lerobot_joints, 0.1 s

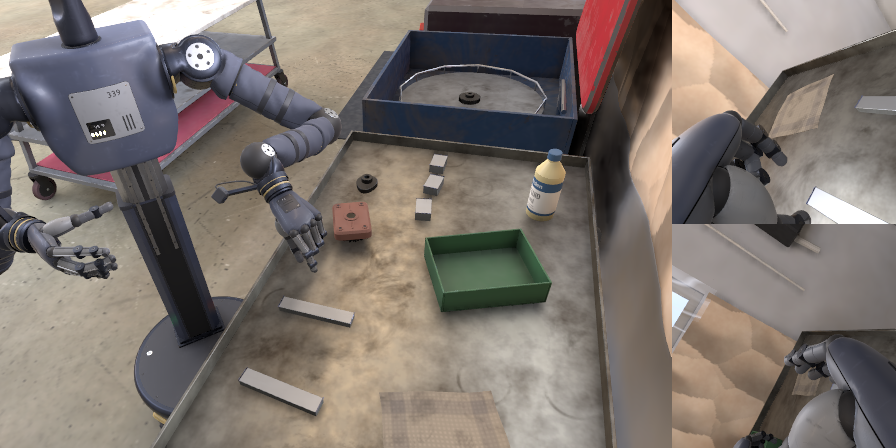R joints 10 24 -13 131 -130 41 -95, 489 -53 296, 16 98 8, 98 -15 -10, 96, tips 15 -12 123, 21 106 124, 4 106 125, -13 107 122, -28 104 102. L joints 33 50 -40 122 13 -77 55, 568 261 139, 33 10 -94, -94 -10 -34, 30, tips 15 -16 124, 15 -78 125, 6 -44 74, -10 -40 66, -21 -39 60. Torso joints 818. Camera 1214 63 787, -71 29 -64, 43 90 -7
{"right_j1.pos": 10.1, "right_j2.pos": 23.8, "right_j3.pos": -13.0, "right_j4.pos": 130.7, "right_j5.pos": -129.8, "right_j6.pos": 41.3, "right_j7.pos": -94.7, "right_grip.pos": 100, "right_thumb_x.pos": 14.9, "right_thumb_y.pos": -12.0, "right_thumb_z.pos": 123.1, "right_index_x.pos": 21.1, "right_index_y.pos": 105.6, "right_index_z.pos": 124.2, "right_middle_x.pos": 3.9, "right_middle_y.pos": 106.3, "right_middle_z.pos": 125.3, "right_ring_x.pos": -12.6, "right_ring_y.pos": 106.7, "right_ring_z.pos": 121.6, "right_little_x.pos": -28.1, "right_little_y.pos": 104.3, "right_little_z.pos": 102.2, "left_j1.pos": 33.5, "left_j2.pos": 49.9, "left_j3.pos": -39.8, "left_j4.pos": 121.5, "left_j5.pos": 12.8, "left_j6.pos": -77.4, "left_j7.pos": 55.3, "left_grip.pos": 31, "left_thumb_x.pos": 14.7, "left_thumb_y.pos": -16.0, "left_thumb_z.pos": 124.2, "left_index_x.pos": 14.7, "left_index_y.pos": -77.5, "left_index_z.pos": 124.9, "left_middle_x.pos": 6.1, "left_middle_y.pos": -43.6, "left_middle_z.pos": 74.3, "left_ring_x.pos": -9.6, "left_ring_y.pos": -39.7, "left_ring_z.pos": 66.1, "left_little_x.pos": -21.1, "left_little_y.pos": -39.2, "left_little_z.pos": 59.7, "t1.pos": 818.3}

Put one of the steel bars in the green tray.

{"right_j1.pos": 10.2, "right_j2.pos": 23.8, "right_j3.pos": -13.0, "right_j4.pos": 130.8, "right_j5.pos": -129.7, "right_j6.pos": 41.4, "right_j7.pos": -94.7, "right_grip.pos": 100, "right_thumb_x.pos": 14.9, "right_thumb_y.pos": -12.0, "right_thumb_z.pos": 123.1, "right_index_x.pos": 21.1, "right_index_y.pos": 105.6, "right_index_z.pos": 124.3, "right_middle_x.pos": 3.9, "right_middle_y.pos": 106.3, "right_middle_z.pos": 125.3, "right_ring_x.pos": -12.6, "right_ring_y.pos": 106.7, "right_ring_z.pos": 121.6, "right_little_x.pos": -28.2, "right_little_y.pos": 104.3, "right_little_z.pos": 102.2, "left_j1.pos": 38.5, "left_j2.pos": 47.7, "left_j3.pos": -44.3, "left_j4.pos": 117.6, "left_j5.pos": 14.8, "left_j6.pos": -74.2, "left_j7.pos": 47.6, "left_grip.pos": 31, "left_thumb_x.pos": 14.5, "left_thumb_y.pos": -15.4, "left_thumb_z.pos": 124.0, "left_index_x.pos": 14.6, "left_index_y.pos": -77.6, "left_index_z.pos": 124.9, "left_middle_x.pos": 6.1, "left_middle_y.pos": -43.7, "left_middle_z.pos": 74.5, "left_ring_x.pos": -9.7, "left_ring_y.pos": -39.7, "left_ring_z.pos": 66.1, "left_little_x.pos": -20.9, "left_little_y.pos": -39.2, "left_little_z.pos": 59.9, "t1.pos": 817.6}
